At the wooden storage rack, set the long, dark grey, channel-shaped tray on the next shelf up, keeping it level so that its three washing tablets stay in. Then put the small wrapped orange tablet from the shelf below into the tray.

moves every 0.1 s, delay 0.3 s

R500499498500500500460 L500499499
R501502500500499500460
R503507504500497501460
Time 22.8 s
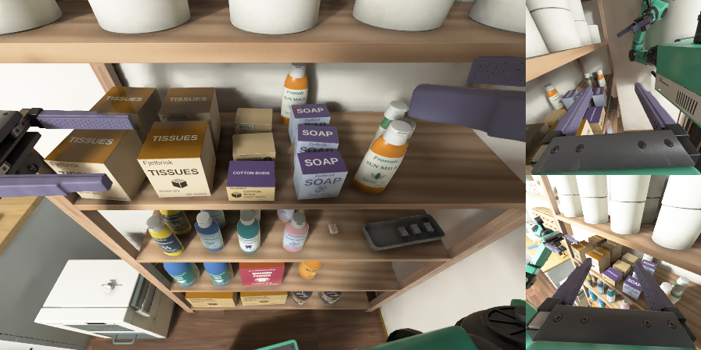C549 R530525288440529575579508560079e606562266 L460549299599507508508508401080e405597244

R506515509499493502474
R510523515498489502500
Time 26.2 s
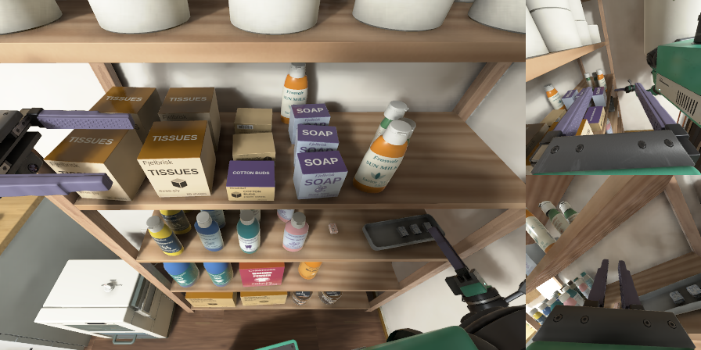C549 R608637321474486596571564529017e566616231 L460549299599507508508507401080e405597244

R523519513492517501500
R522519513492516501500
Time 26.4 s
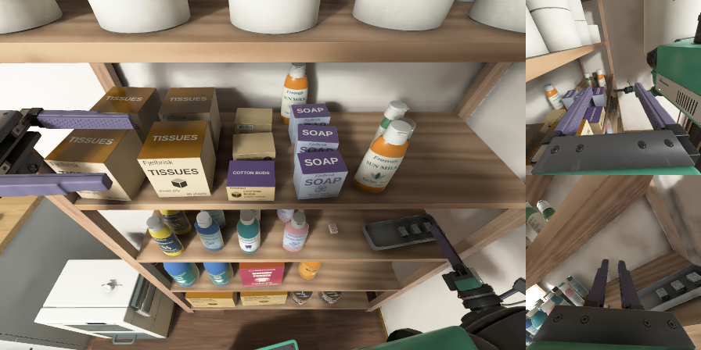C549 R613641324486492599574565516017e564617232 L460549299599507508508507401080e405597244

R522519513491516501500
R522519512491516501500
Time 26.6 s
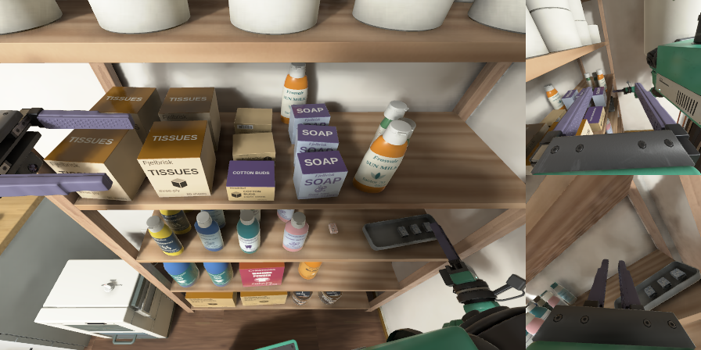C549 R618645328499498600575567502017e562618233 L460549299599507508508507401080e404597244

R522519511491517501500
R520518510491517500500
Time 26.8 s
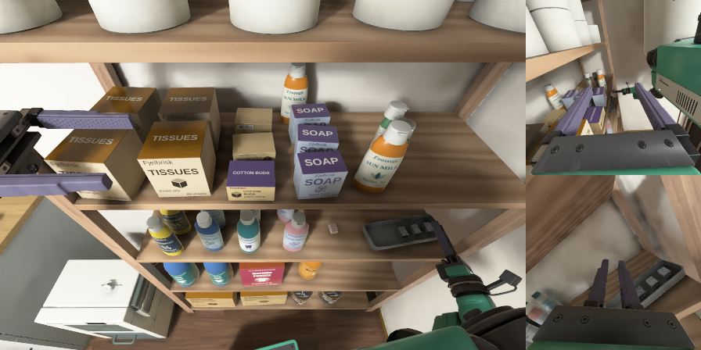C549 R623650331511504599573567489017e560618236 L460549299599507508508507401080e405597244

R517517508492516500500
R515516505492516501500
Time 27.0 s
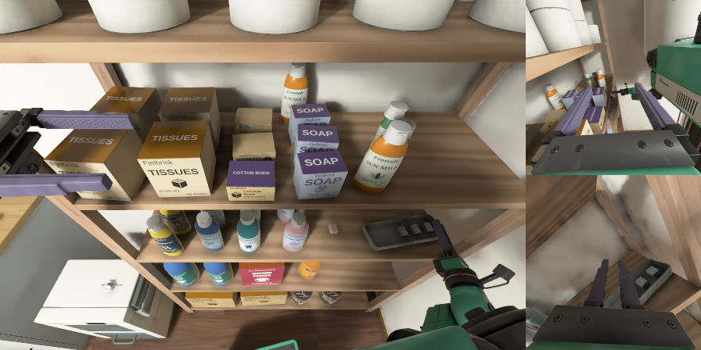C549 R628654334523511597571567476017e558619239 L460549299599507508508507401080e405597244

R512515503491516501500
R510513501490515501500
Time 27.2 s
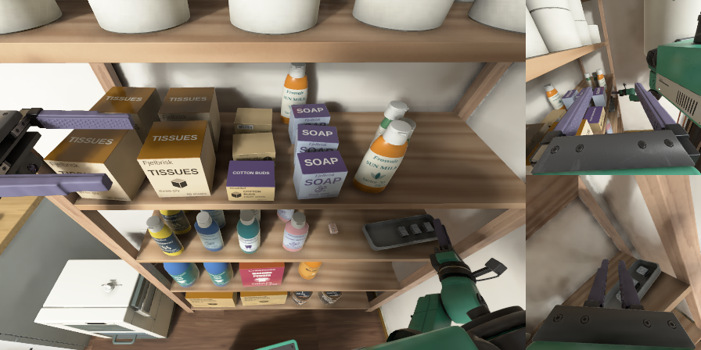C549 R632658336535517592567565463017e556620242 L460549299599507508508507401080e404597244

R507514499487512501500
R505513497485510501500
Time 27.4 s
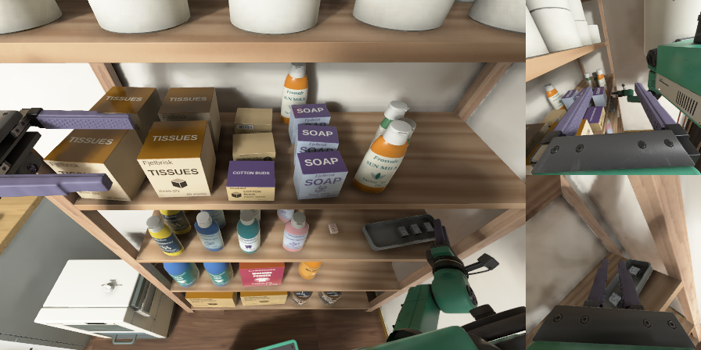C549 R635662337546523586561562451017e554620246 L460549299599507508508507401080e405597244

R503510496487508500500
R501507494490506500500
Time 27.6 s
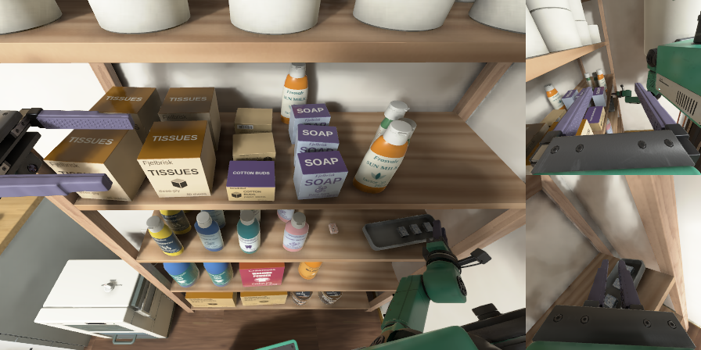C549 R637665337554530579555558440017e551621250 L460549299599507508508507401080e405597244

R500504495491504500500
R499504495492504500500e522496483
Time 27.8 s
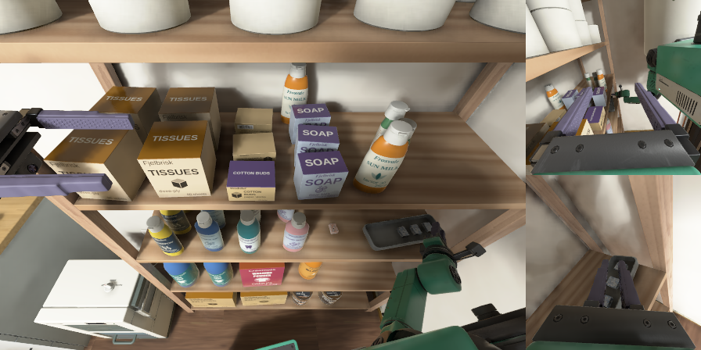C549 R638668337559539571550551430017e551621249 L460549298599507508508507401080e405597244

R497506492490505501500e519496487
R494507489487507501500e515496491
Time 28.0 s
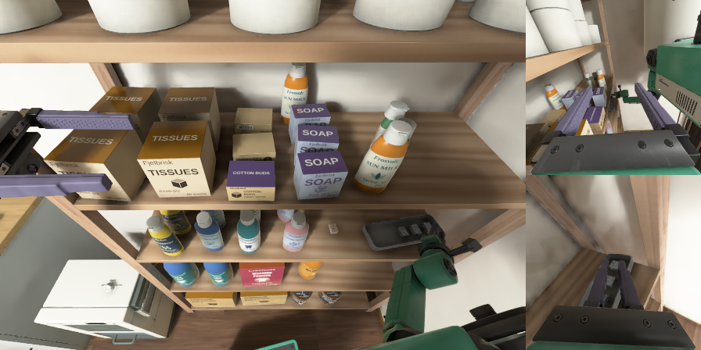C549 R638669336562544565547546425017e553620247 L460549298599507508508507401080e405597244

R492508488484508501500e510497498
R493507488483508500500e504500507
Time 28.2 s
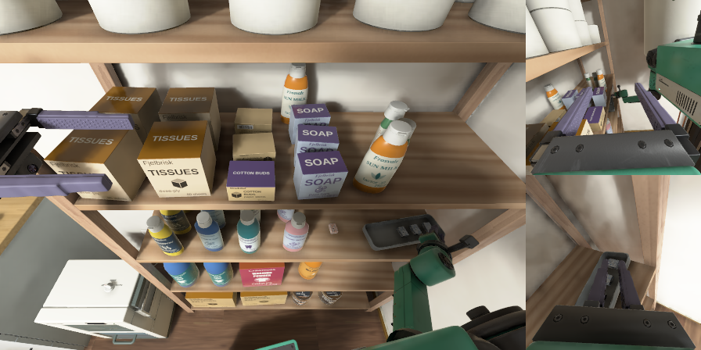C549 R638670335564547560544541420017e558620244 L460549298599507508508507401080e405597244

R493506490484508501500
R494505491484508501500
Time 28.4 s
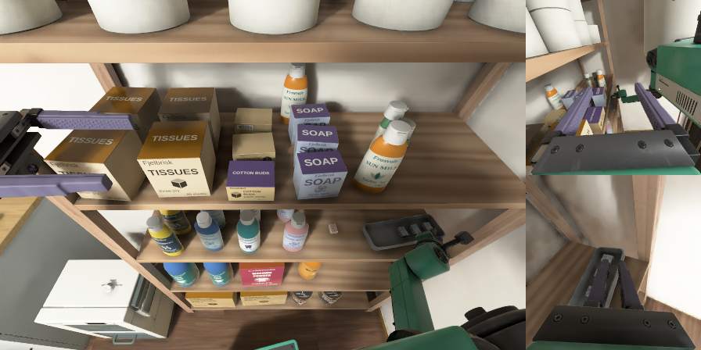C549 R636672333567554551540532414017e561619242 L460549299599507508508507401080e404597244

R494506498485508503500
R493508507488509506500
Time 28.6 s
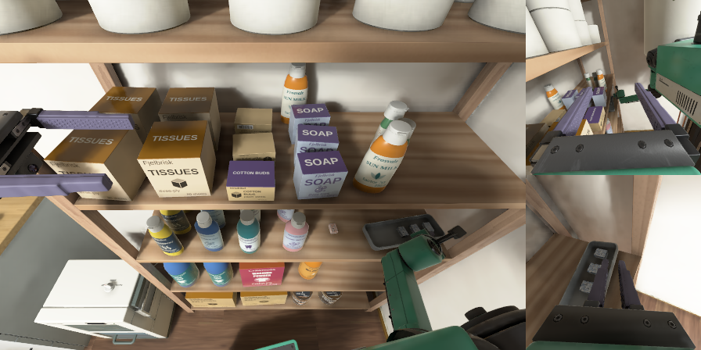C549 R634674330569560540534521408017e562619243 L460549299599507508508507401080e405597244

R493508512491508506500
R496505513494505505500
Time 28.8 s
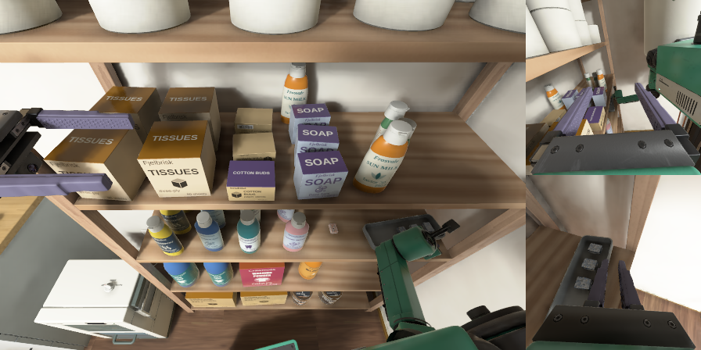C549 R633675329571565528529510405017e561619246 L460549299599507508508507401080e405597244

R499502509497503504500
hold
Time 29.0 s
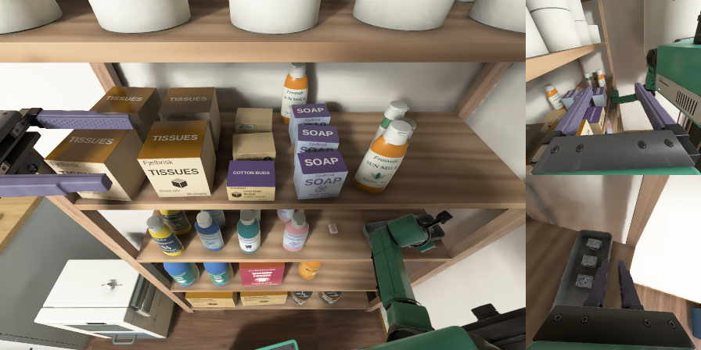C549 R631677331569570518522504402017e561619254 L460549299599507508508507401080e405597244

hold
hold
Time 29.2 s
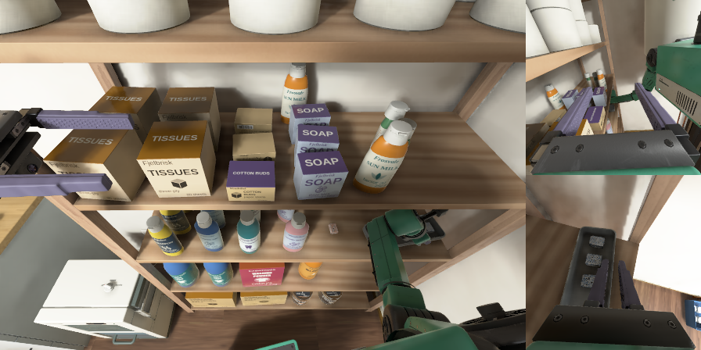C549 R631678334567573513519500402017e561617260 L460549298599507508508507401080e405597243

hold
hold
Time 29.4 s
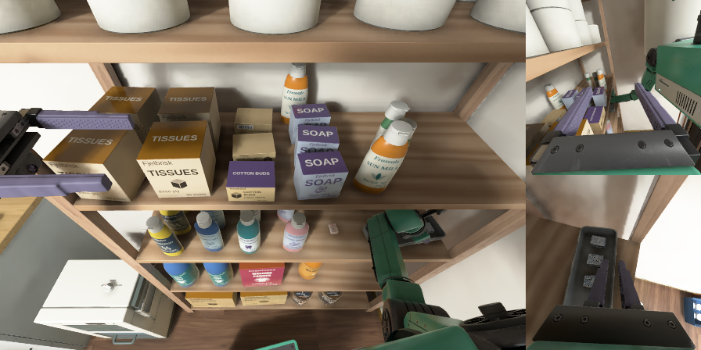C549 R631678334566574512518500402017e561617262 L460549298599507508508507401080e405597243

R500507499
R501514498
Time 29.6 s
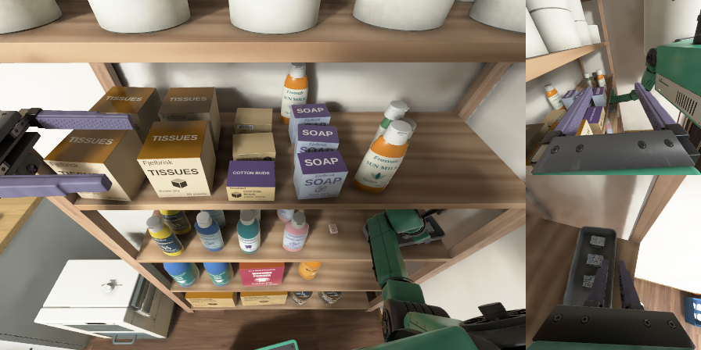C549 R631678334566574512518500402017e561617263 L460549298599507508508507401080e405597244

R502515498
R501514497500500500500
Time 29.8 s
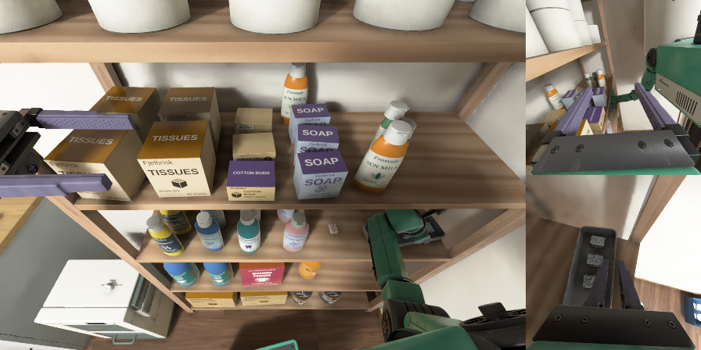C549 R631679334566574512518500402017e561617263 L460549298599507508508507401080e405597244

R500508497
R500502499
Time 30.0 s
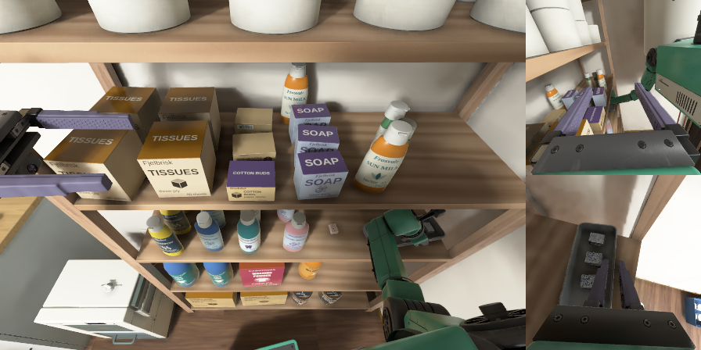C549 R631682334567574512518500402017e562617263 L460549298599507508508507401080e405597244

hold
R500499499500500500482
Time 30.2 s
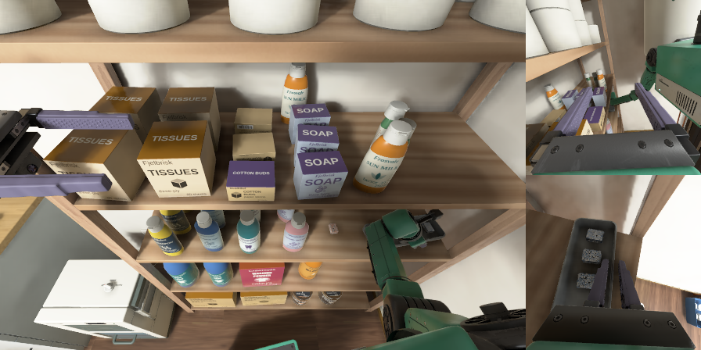C549 R631685333567574512518500402017e562616264 L460549298599507508508507401080e404597244

hold
hold
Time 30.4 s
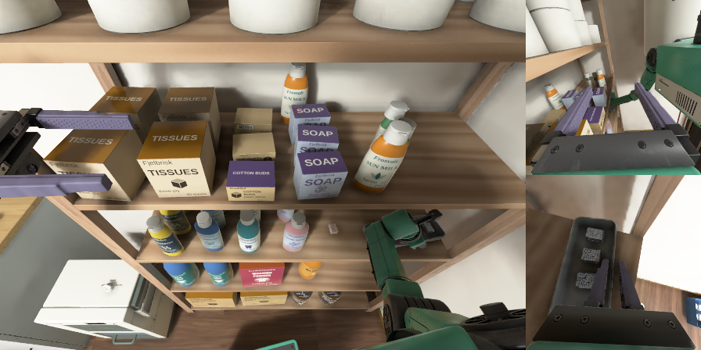C549 R631686333567574512518500402017e562616264 L460549298599507508508507401080e405597244

hold
R500498499
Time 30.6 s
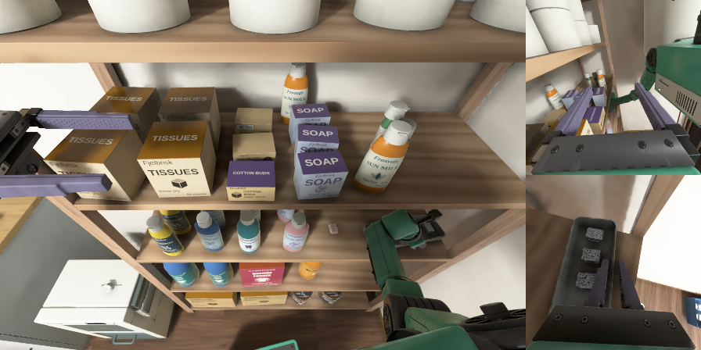C549 R631686333567574512518500402012e562616265 L460549298599507508508507401080e405597244

R499494499
R498490499
R498489499
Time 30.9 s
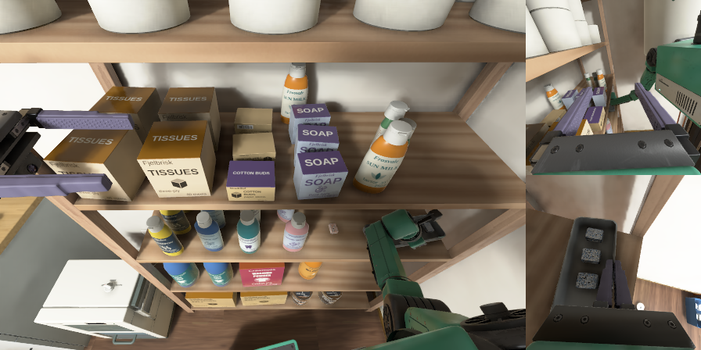C549 R631686333567574512518500402002e562616265 L460549298599507508508507401080e405597244

R498490499
R498493499
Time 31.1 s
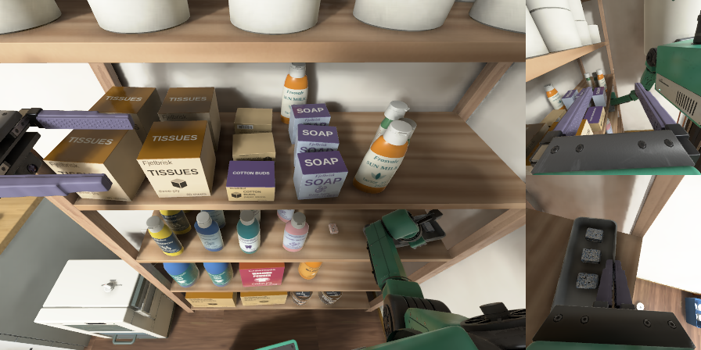C549 R631685333567574512518500402002e562616264 L460549298599507508508507401080e404597244

hold
hold
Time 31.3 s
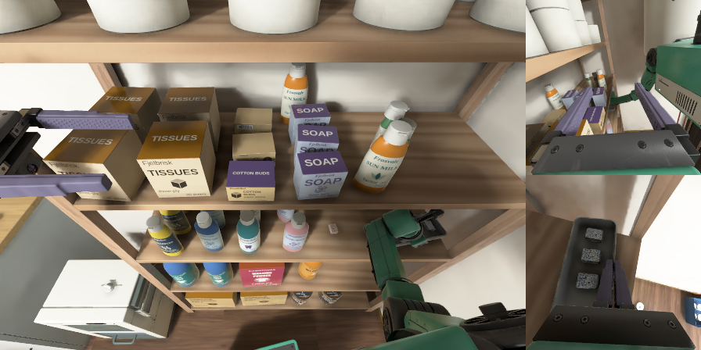C549 R631682333567574512518500402002e562617263 L460549298599507508508507401080e404597244

hold
R492497499
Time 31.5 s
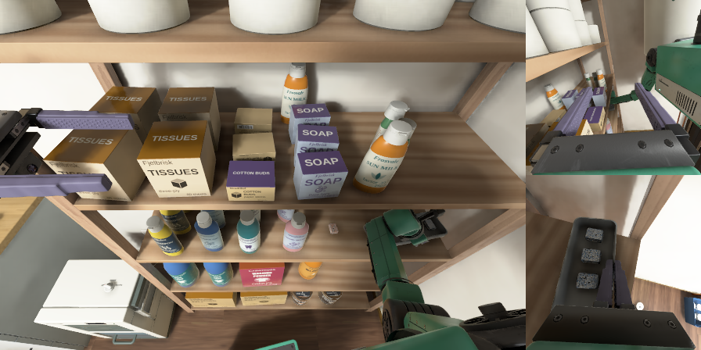C549 R630681333567574512518500402002e561617263 L460549298599507508508507401080e405597244

R485496497
R486497490500501499500
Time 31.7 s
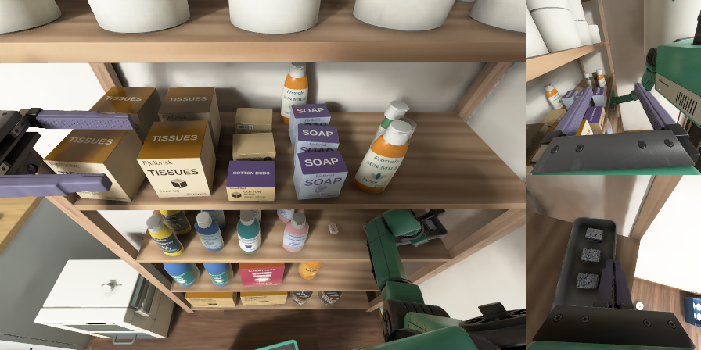C549 R630681333567574512518500402002e561617262 L460549298599507508508507401080e405597244

R490497483500502499500
R495497475501503500500
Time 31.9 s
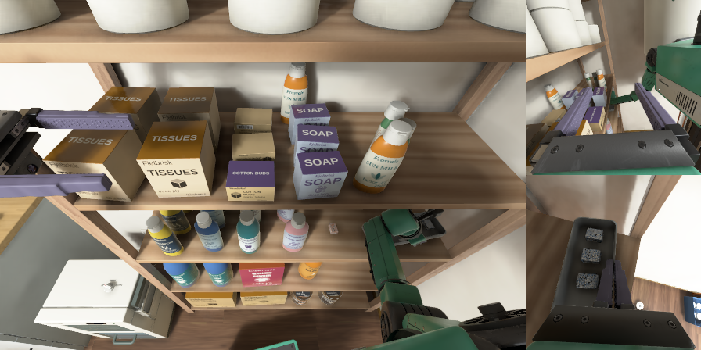C549 R628681333566574512518500402002e560617262 L460549298599507508508507401080e404597244

R498498467500504500500
R499499461500505500500e490503474
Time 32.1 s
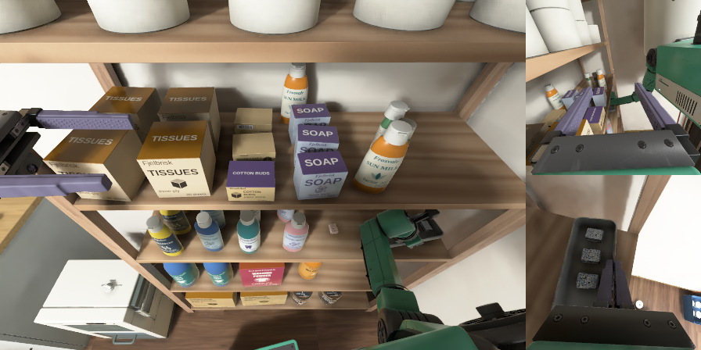C549 R625680331567573511517500401002e559618259 L460549298599507508508507401080e405597244

R499497459500506500500e488502473
R499491459500506500500
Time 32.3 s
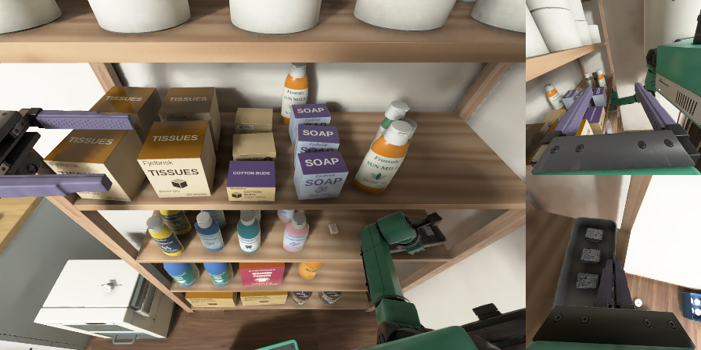C549 R625680325567573510514500401002e558619254 L460549298599507508508507401080e405597244

R499484462500506500500
R499473469
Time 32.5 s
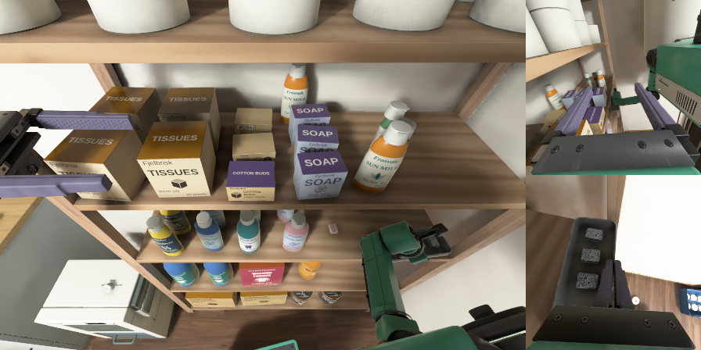C549 R624680316567574507511500401002e555620248 L460549298599507508508507401080e404597244

R500463477
R500455486
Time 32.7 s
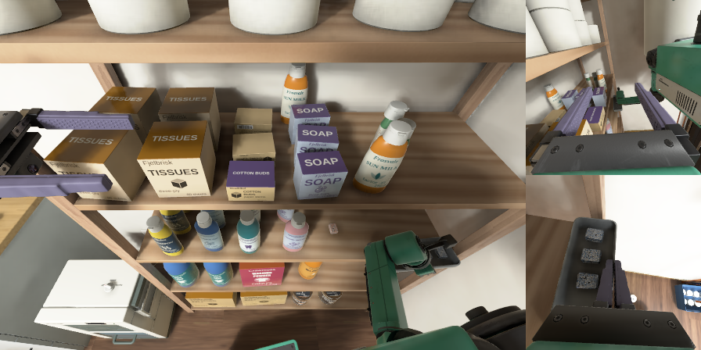C549 R624677308567574505506500400002e553620242 L460549298599507508508507401080e405597244

R500450492
R500448495
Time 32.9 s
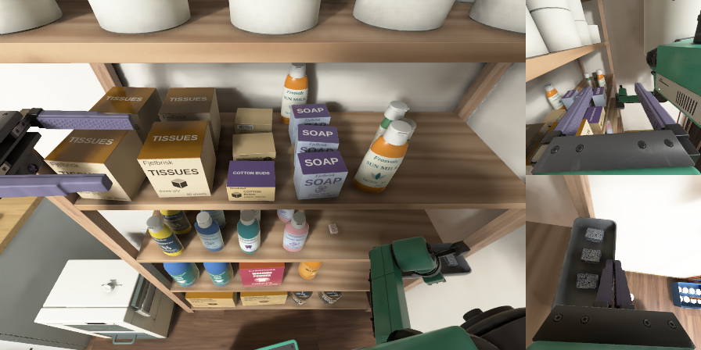C549 R623671302568574504505501400002e551620236 L460549299599507508508507401080e405597244

R500448495e502501506
R500448495e504502510
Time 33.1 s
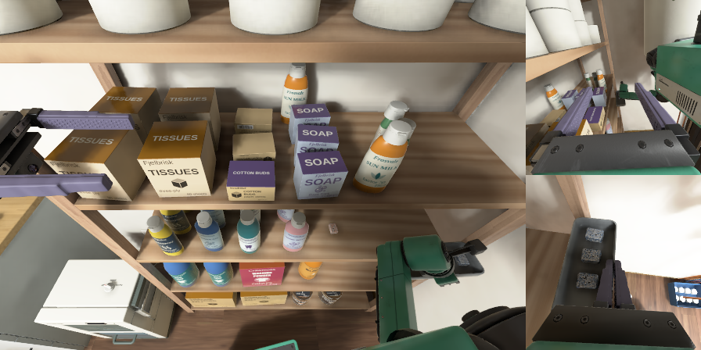C549 R623660299568574504505501400002e550619232 L460549299599507508508507401080e405597244

R501447495e508502514
R501447495
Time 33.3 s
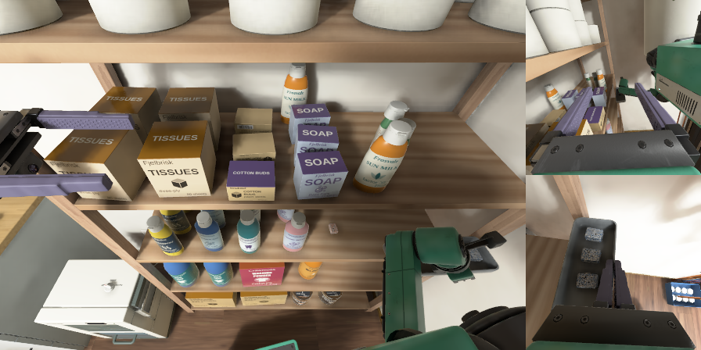C549 R623649298568574503505500400002e550619232 L460549299599507508508507401080e405597244

R500447496
R500448496500500499500e508502535
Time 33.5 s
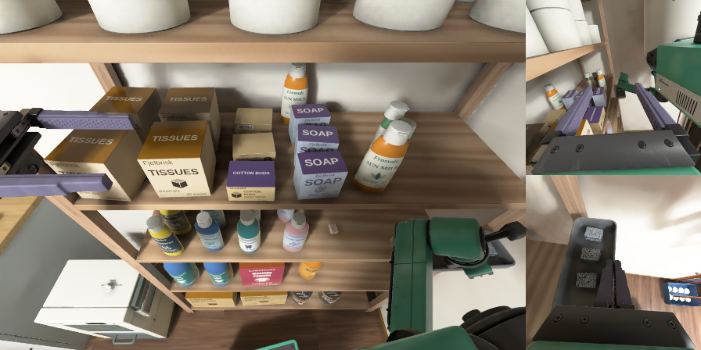C549 R623638297568574503505500400002e551619233 L460549299599507508508507401080e405597244

R501448496e500501548
R501452500500500500500e502497553
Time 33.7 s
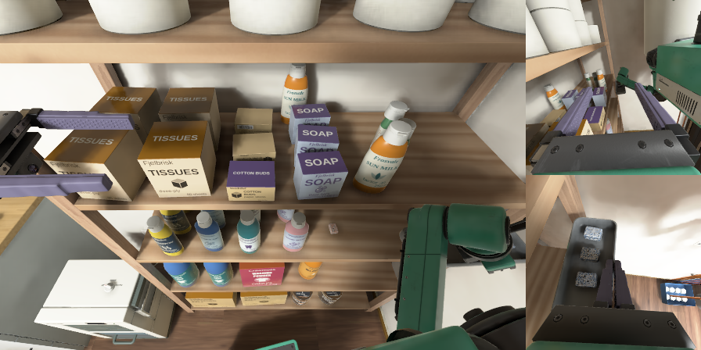C549 R623626295568574503505500400002e553620237 L460549299599507508508507401080e405597244

R501459505500499500500e504492551
R503470512500496499500e504491539
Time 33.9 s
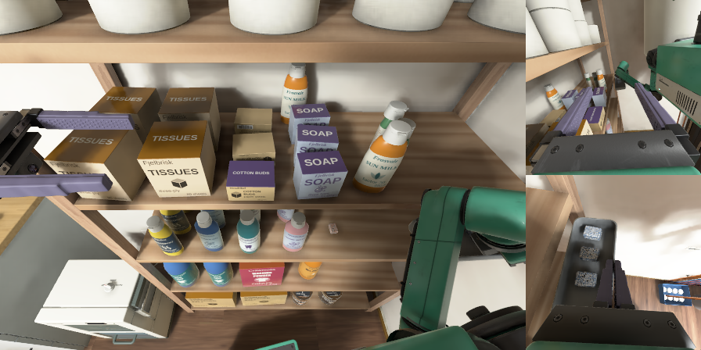C549 R623615295568573503505500400002e555620244 L460549299599507508508507401080e404597244

R505481519500493499500e505491527
R506490528500489500500e506493518
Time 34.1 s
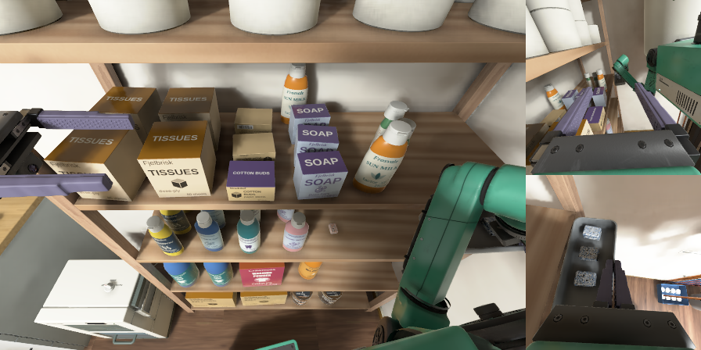C549 R623605295568574504505500400002e556620255 L460549299599507508508507401080e405597244

R507497536501487500500e506494514
R507500540501487500500e505494511
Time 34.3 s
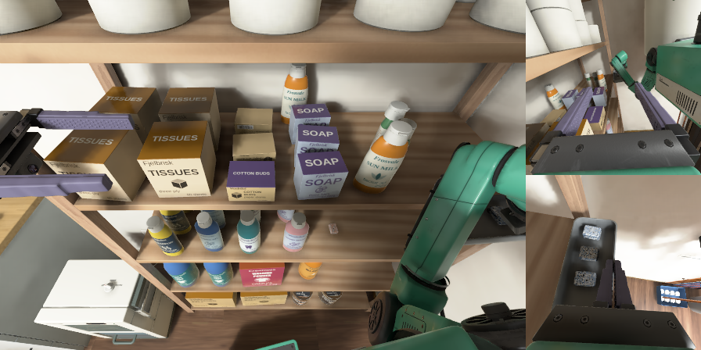C549 R624600298568573506509500400002e557617264 L460549298599507508508507401080e405597244

R507501541501487500500e505494511
R506502542501487500500
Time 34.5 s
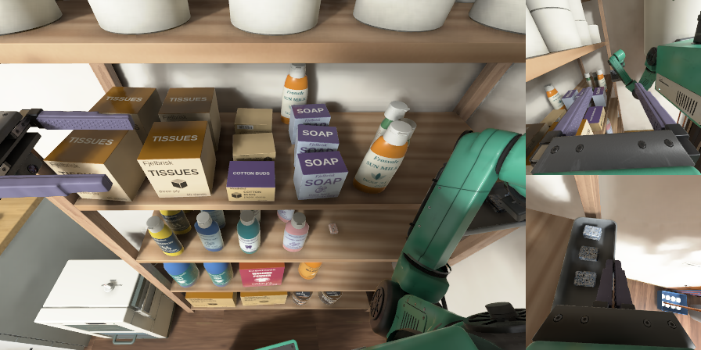C549 R625599305567574511518499402002e558616268 L460549298599507508508507401080e405597244

R506502541501487499500
R506502541501487499500
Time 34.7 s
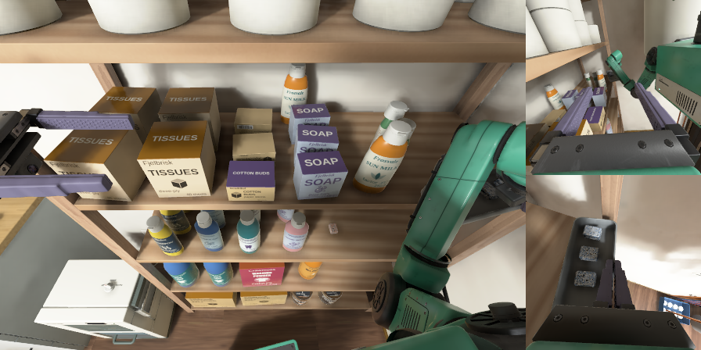C549 R627599314565574518527499404002e559614271 L460549298599507508508507401080e404598244

R506501540501486500500
R506501538501487500500
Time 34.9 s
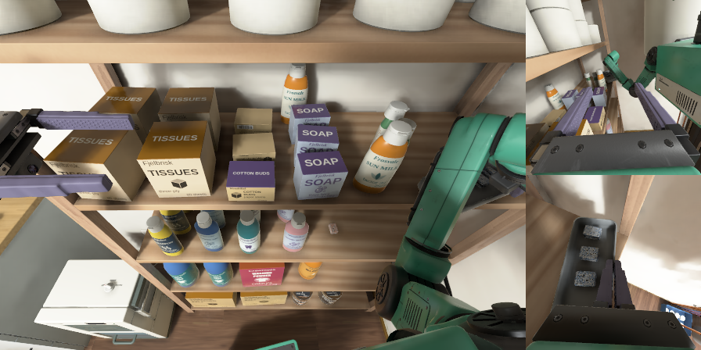C549 R628600323563574523536499407002e561612274 L460549298599507508508507401080e405597244

R505502534502489500500
R503502526502491500500
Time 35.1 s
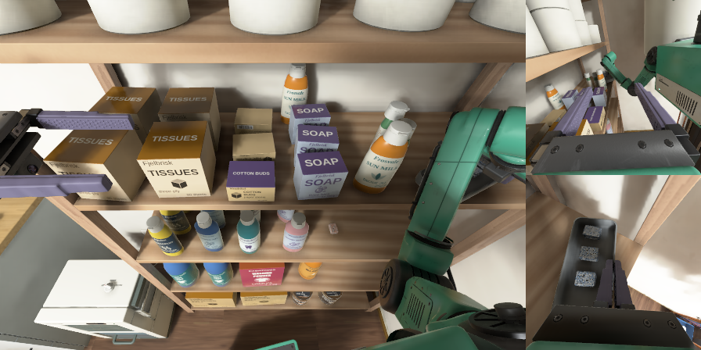C549 R630600333561574529545499411002e563611276 L460549298599507508508507401080e405597244

R502502519501493500500
R501504512501495500500
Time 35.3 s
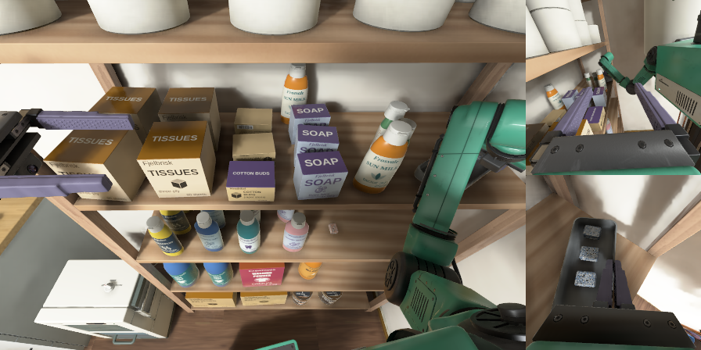C549 R631601341558574535553499415002e565609278 L460549298599507508508507401080e404597244

R500506506
R500508501
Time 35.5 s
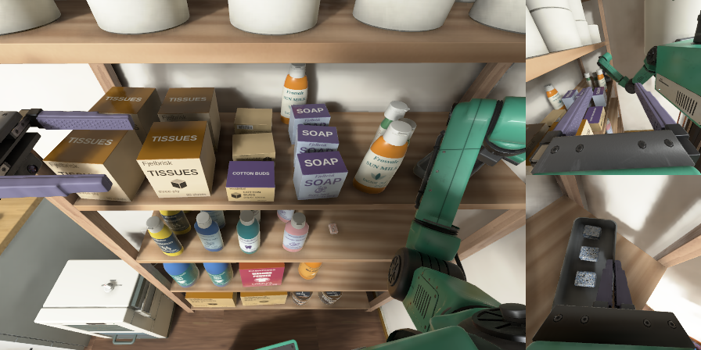C549 R632601346556573539558499418002e566607279 L460549298599507508508507401080e404597243

R500509499500500500512
R500506499
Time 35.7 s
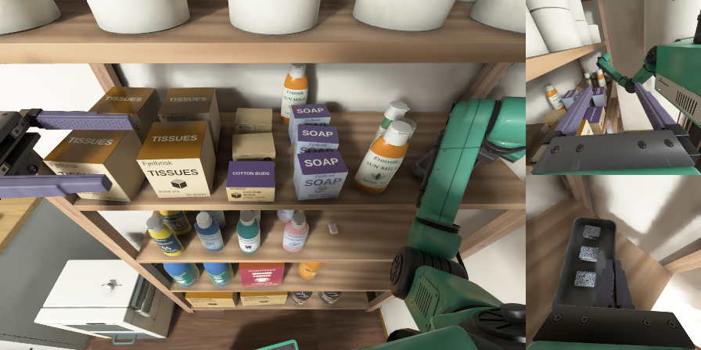C549 R632603349554573541560500420002e567607280 L460549298599507508508507401080e404597243

hold
hold
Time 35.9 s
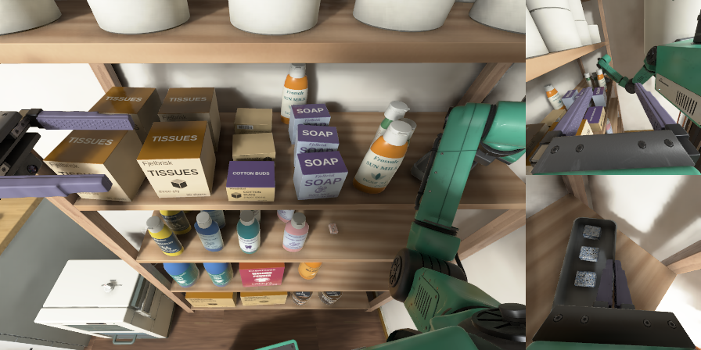C549 R633605349555573541560500420002e567607279 L460549298599507508508507401080e404597243

R499499498
hold
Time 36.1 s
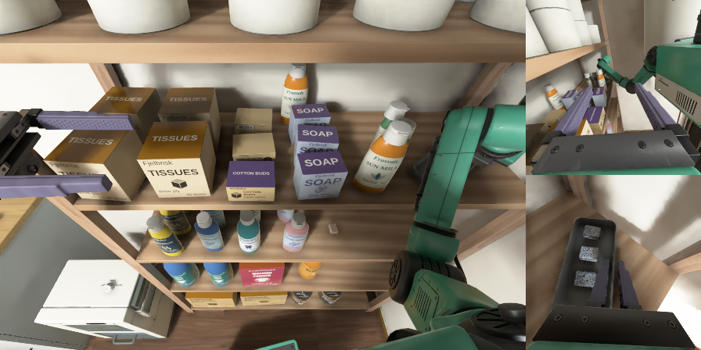C549 R633606349554573541560500420014e567608279 L460549298599507508508507401080e405597244

hold
R500499499
hold
